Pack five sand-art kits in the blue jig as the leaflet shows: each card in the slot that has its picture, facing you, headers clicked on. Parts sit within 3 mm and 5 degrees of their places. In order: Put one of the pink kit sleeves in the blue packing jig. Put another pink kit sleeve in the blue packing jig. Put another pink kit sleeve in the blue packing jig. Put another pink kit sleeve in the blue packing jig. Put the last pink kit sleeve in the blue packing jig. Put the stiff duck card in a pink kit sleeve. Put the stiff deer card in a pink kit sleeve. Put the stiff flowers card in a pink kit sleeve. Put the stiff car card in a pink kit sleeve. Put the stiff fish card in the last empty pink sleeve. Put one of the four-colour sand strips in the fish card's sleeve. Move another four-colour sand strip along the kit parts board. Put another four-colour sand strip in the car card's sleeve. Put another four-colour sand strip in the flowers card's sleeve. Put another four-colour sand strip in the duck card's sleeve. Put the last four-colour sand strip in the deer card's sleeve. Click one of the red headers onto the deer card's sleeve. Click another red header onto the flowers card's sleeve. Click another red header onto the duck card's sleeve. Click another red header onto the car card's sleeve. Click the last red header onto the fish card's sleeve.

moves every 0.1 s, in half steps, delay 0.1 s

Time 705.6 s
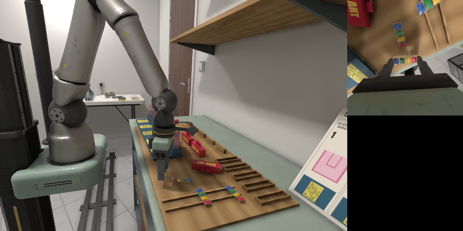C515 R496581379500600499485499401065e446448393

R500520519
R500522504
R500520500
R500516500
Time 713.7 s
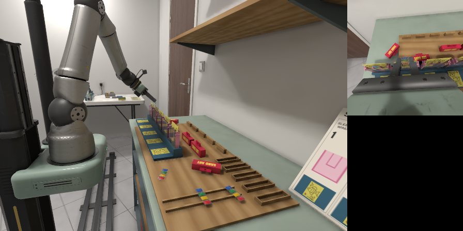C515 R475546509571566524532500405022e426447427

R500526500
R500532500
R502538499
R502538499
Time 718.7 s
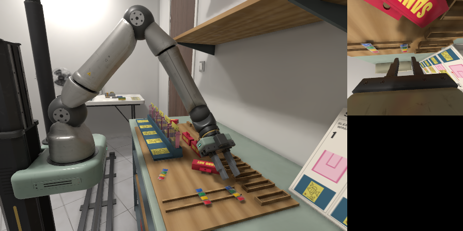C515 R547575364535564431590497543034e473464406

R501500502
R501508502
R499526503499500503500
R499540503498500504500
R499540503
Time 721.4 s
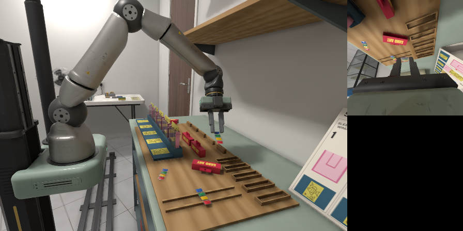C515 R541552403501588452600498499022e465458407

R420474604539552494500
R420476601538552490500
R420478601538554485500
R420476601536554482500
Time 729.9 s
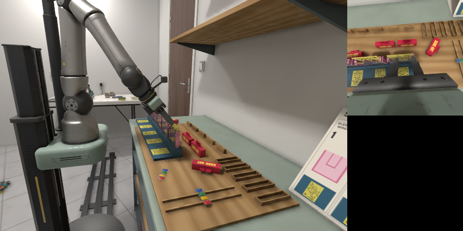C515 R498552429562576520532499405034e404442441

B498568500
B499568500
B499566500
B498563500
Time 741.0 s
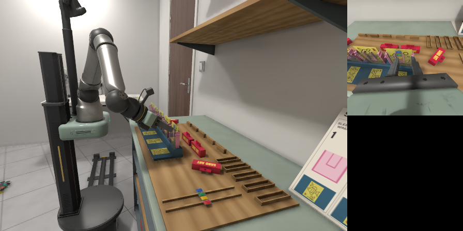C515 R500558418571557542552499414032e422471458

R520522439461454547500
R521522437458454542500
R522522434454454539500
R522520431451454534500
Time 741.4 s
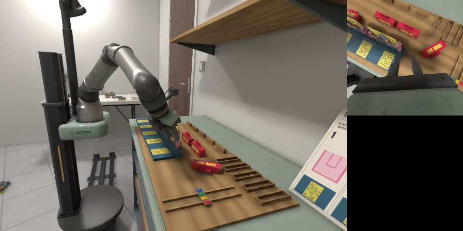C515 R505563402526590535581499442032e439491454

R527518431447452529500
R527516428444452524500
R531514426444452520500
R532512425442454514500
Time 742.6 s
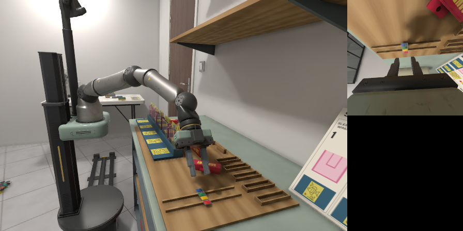C515 R524573361519576438596500529032e456509465

hold
hold
hold
R500520500
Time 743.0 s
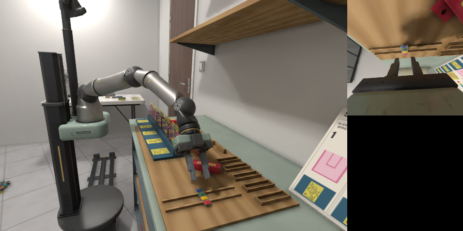C515 R524575360520575437595500531032e456509465

R500540500499500498500
R500544500
R498534501
R498520501
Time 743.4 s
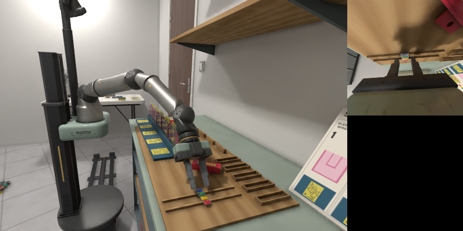C515 R524582360521574437595500531032e457512465

hold
hold
R500500500500500500480
hold
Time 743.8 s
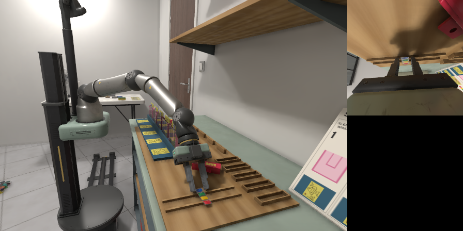C515 R524584360521574437595500531029e457513465

hold
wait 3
R500482500500502500500
R495464503503504501500
R474456519512512504500
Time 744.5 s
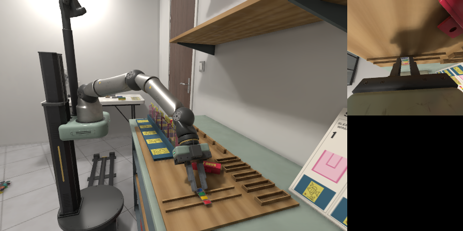C515 R524583360521574436595500530022e457513465

R449460535520520506500
R429464555530530507500
R415468571540540507500e484438522
R414468584548546505500e479442519
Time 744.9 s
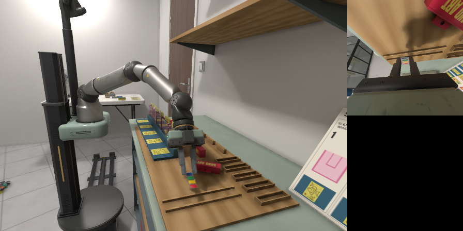C515 R514574368510583446599499516022e455501469

R420466594550548501500
R429462600552550495500
R441460607553552490500
R450460611552552485500
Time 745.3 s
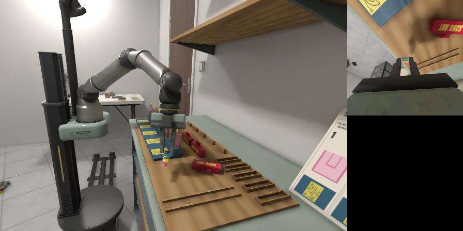C515 R495565391497599483597499475022e446483473

R459460610550550482500e450432518
R466458610549550476500e444430524
R474456612545550471500
R483454611540550467500
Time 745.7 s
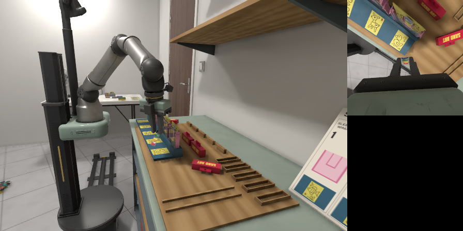C515 R487557412511598514583499444022e437471477

R493452611537550465500
R508452612534548461500
R517456608529546460500
R526468595522542464500
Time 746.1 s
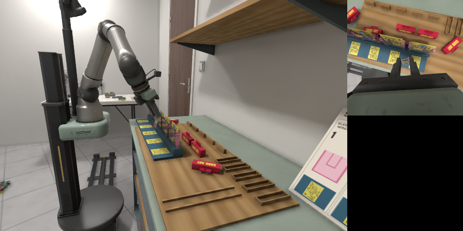C515 R486547436545584530556500417022e418454487

R529482579515534469500
R528504551509520480500
R521518525505508492500
R513514509
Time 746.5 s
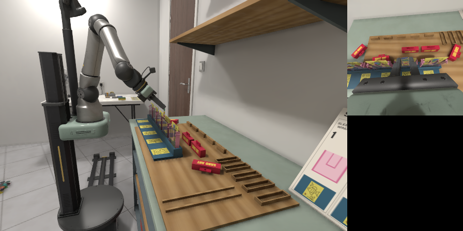C515 R492543453570567525533500406022e406448494

R505504504
R500500500499500498500
hold
hold
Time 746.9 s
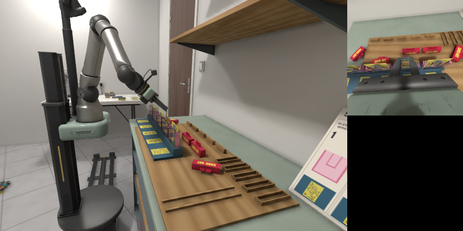C515 R493545455570567525533501405022e408448494

R502500499
R502502496500502500500
R501510497
R500516500
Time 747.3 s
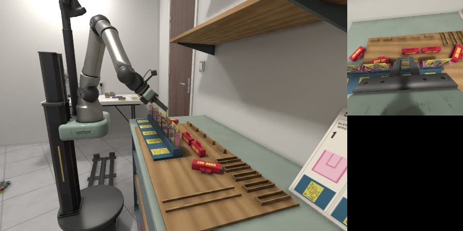C515 R494545454571566524532501405022e408448494

R500524500
R500530500
R500536500
R500538500
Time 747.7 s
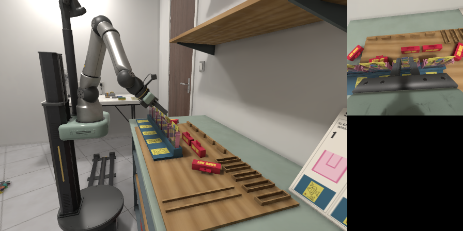C515 R494550454571566524532501405022e411450492

R500534500
R500526500
R500514500
hold
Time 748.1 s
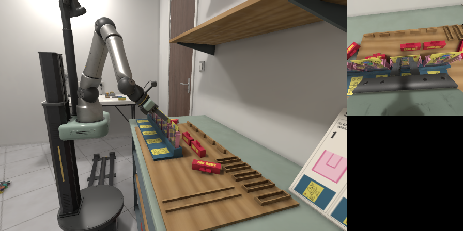C515 R494558454571566524532501405022e416452490

hold
R500500500500500500510
R500500500500500500509
hold
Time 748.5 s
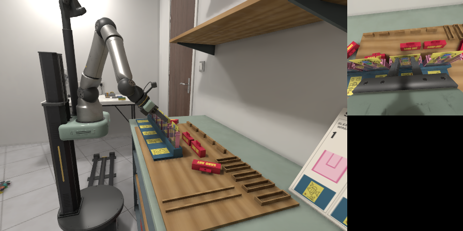C515 R494558454571566524532500405032e416452490

hold
R497498499
R488484496
R483470492498500501522
R501460494495500508500
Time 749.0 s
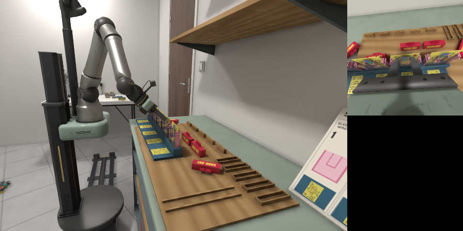C515 R492556454571567524532500405032e414452490

R532460501494500516500
R568472509493500526500e525506531
R593488511490500533500e561522532
R602516515487502535500
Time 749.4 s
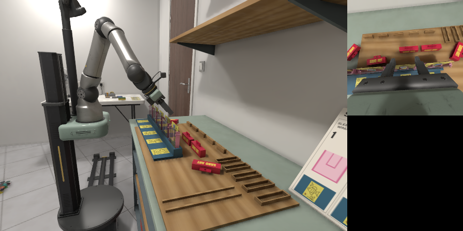C515 R505548455557580520532500405053e418452497

R591544513487502532500
R570570509492502524500
R549582506495502518500
R525570503
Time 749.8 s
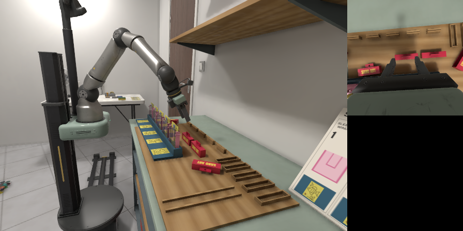C515 R521562457540591513531500405053e437464500

R511550502498500501500
R500524500
R500508500500500500500
hold
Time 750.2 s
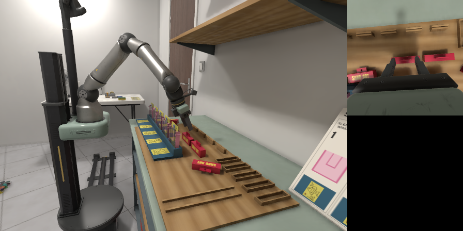C515 R522569457539591512531500405053e441467499

hold
R498518501
R500538500
R500542500
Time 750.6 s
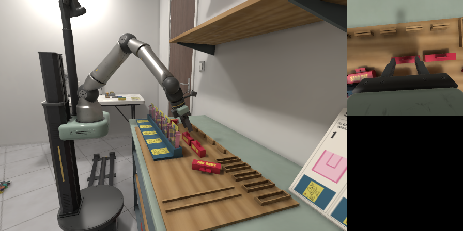C515 R522573457539591513531500405053e442469498

R500532500e514516500
R500518500e509510503
R501506502500502500477
hold
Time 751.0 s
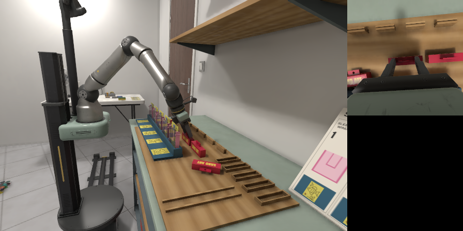C515 R522578457539591513531500405053e444471498

hold
R500502500
R500498500
R500480500
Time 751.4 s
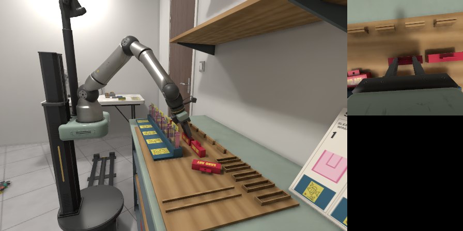C515 R522577457539591512530500405039e444471498

R497458499
R489440498
R481426496
R466418491
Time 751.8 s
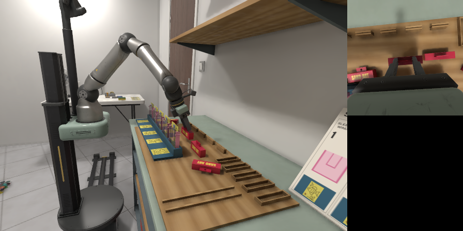C515 R521567457539591512530500405039e440467499

R454414487501498502500
R443412485
R436414486
R438426492
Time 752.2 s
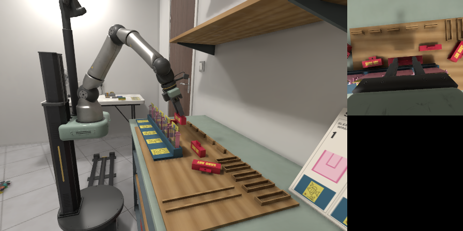C515 R510548454539591512531500405039e428457501

R443446496
R450474504500498500500
R459500510
R475520509
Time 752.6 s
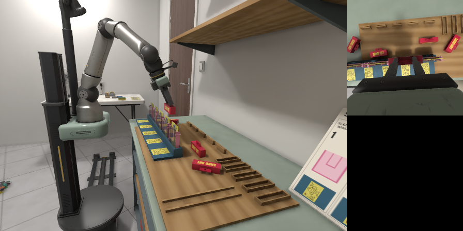C515 R497538454539591513531500405039e414450502

R489528505e508502505
R497520499
hold
hold
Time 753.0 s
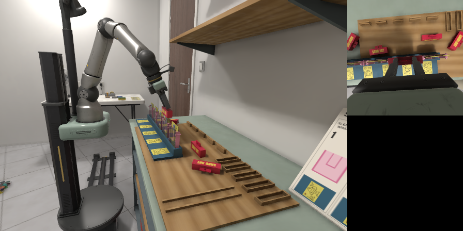C515 R495543455539591513531500405039e413449503

R500500500
R500502500
R500506500500498500500
R501514502
R499520503
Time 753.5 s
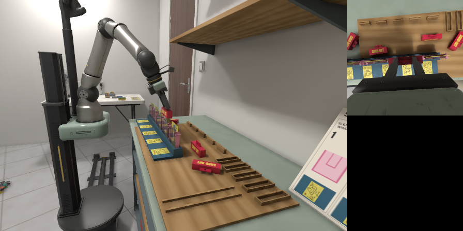C515 R495544455539591513532500405039e414449503

R498524501
R500522500
R502518499
R500514500
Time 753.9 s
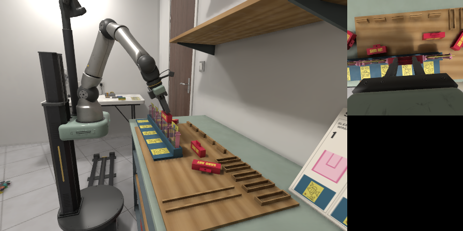C515 R495549455539591513532500405039e416450502

R500514500
R500516500
R500520500
R503520501
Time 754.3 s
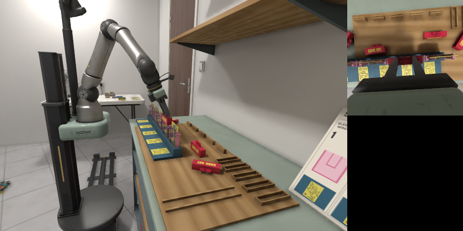C515 R495552455539591513532500405039e417451502

R504526502499500503500
hold
R501522502
R500512500
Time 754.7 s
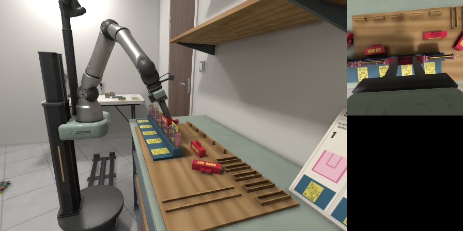C515 R495552455540591513532500405039e418451501

R497500499499500503500
R497490499
R500484500
R500488500
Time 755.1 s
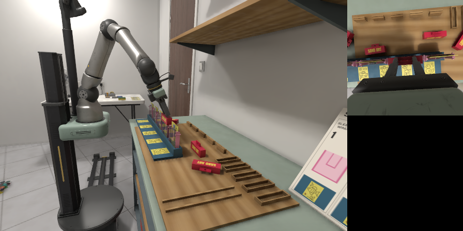C515 R495551455539591513532500405039e417451502

hold
hold
R500506500
R500512500
R500510500
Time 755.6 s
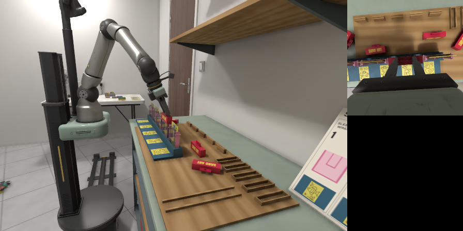C515 R495550455539591513532500405039e417451502

R498504501500500500510
hold
R500500500
hold
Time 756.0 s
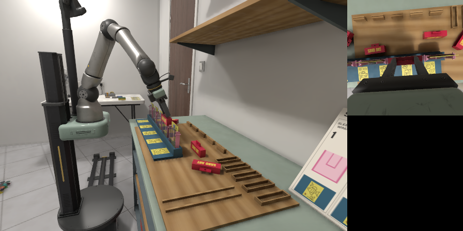C515 R495552455539591513532500405049e417451502

R500496500
R494478499
R491460497
R497456488
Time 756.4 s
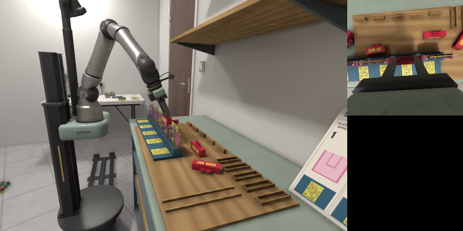C515 R495550455539591513532500405049e416451502

R511464481
R538490466
R563518454502500499504
R582540447
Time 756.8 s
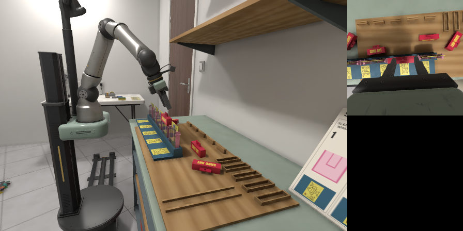C515 R498543450539591513532500405049e417451501

R587550444
R590556444499502498500e591576460
R588560448
R580560454
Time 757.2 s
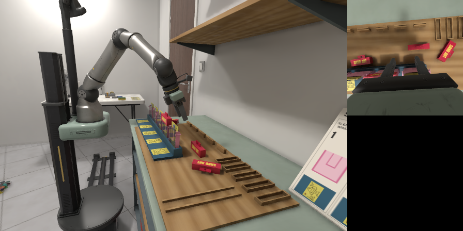C515 R516553438538591513532501405053e437466492

R564558459
R542552473
R523542488
R508522495
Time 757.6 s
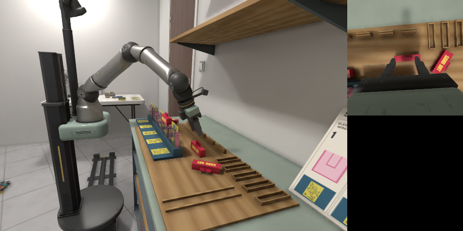C515 R531567429539591513531501405053e450483483

hold
hold
hold
R501520502500502500500
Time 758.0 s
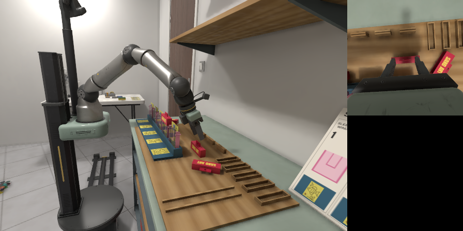C515 R531569429539591513531500405053e450483483

R501538502
R500542500
R500534500
R500518500
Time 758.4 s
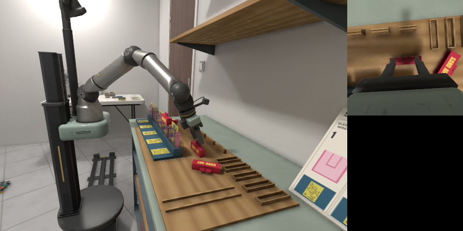C515 R531576429539591513530500405053e452486481

R500506500500500500477
hold
hold
hold
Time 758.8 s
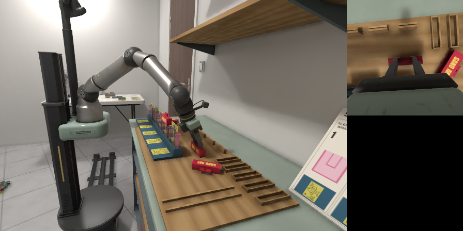C515 R532577429539591513530500405039e452486481

R500496500
R497478502499500503500
R492452505e493480519
R473430517498500508500
R454418532495500515500
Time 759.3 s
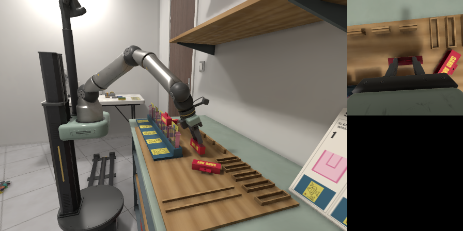C515 R530570430538592512530500405039e450481486

R443412548494500513500
R441414567497498509500
R451424586502498499500
R458434601505498490500
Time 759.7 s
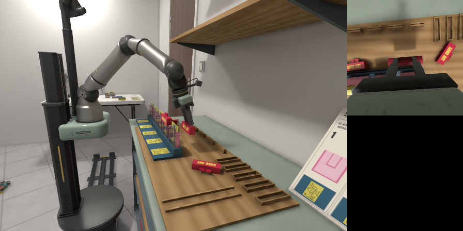C515 R519554440531595509531499405039e441469496

R448448605505498490500
R435460602505500492500e397434547
R420472594502500496500e390442535
R410480586502498499500e382450519
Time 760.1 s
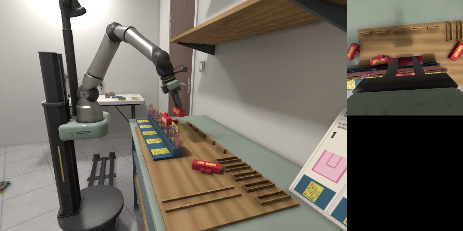C515 R508542462538592512531500405039e420452507

R413490575
R426502562
R451516541
R475522521500500500500
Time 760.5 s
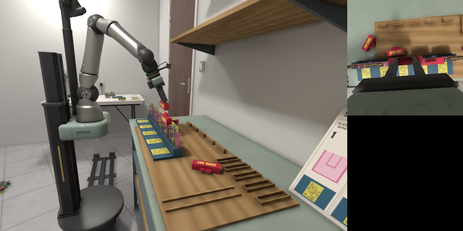C515 R489540479539591513532500405039e396444508

R491518508
hold
hold
hold
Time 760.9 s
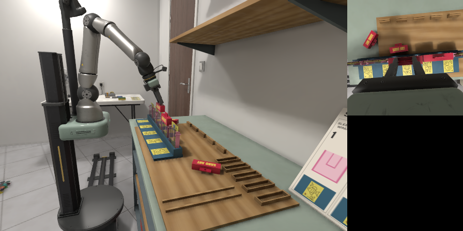C515 R486543482539591513532500405039e393443508

hold
R502504499
R502510499500498500500
R500518500
R500524500
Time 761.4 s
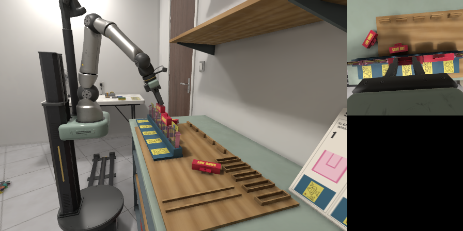C515 R486545482539591513532500405039e394443508

R500522500
R500518500
R500514500
R500516500
